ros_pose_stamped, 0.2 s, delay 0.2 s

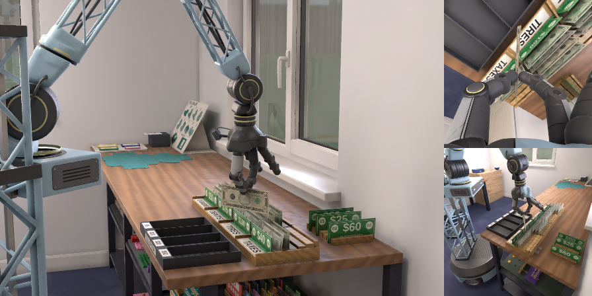R 542 -296 177, 11 5 -99, 99 5 11, 0, tips 0 -12 175, 30 125 157, 0 10 177, -30 125 157. Base. Camera -819 -1223 539, 79 59 -15, 60 -80 0
pose: {position: {x: 0.5423, y: -0.2959, z: 0.1765}, orientation: {x: 0.687, y: 0.724, z: 0.055, w: 0.021}}
gripper: {position: 0.0000}
thumb: {thumb_x: 0.0000, thumb_y: -0.0120, thumb_z: 0.1750}
index: {index_x: 0.0303, index_y: 0.1245, index_z: 0.1572}
middle: {middle_x: 0.0000, middle_y: 0.0103, middle_z: 0.1773}
ring: {ring_x: -0.0303, ring_y: 0.1249, ring_z: 0.1567}
base: {forward: 0.0000, left: 0.0000, turn_left: 0.000}

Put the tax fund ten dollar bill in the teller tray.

pose: {position: {x: 0.5108, y: -0.2051, z: 0.1755}, orientation: {x: 0.486, y: 0.867, z: 0.104, w: 0.005}}
thumb: {thumb_x: 0.0000, thumb_y: -0.0110, thumb_z: 0.1746}
index: {index_x: 0.0303, index_y: 0.1243, index_z: 0.1579}
middle: {middle_x: 0.0000, middle_y: 0.0087, middle_z: 0.1765}
ring: {ring_x: -0.0303, ring_y: 0.1248, ring_z: 0.1567}
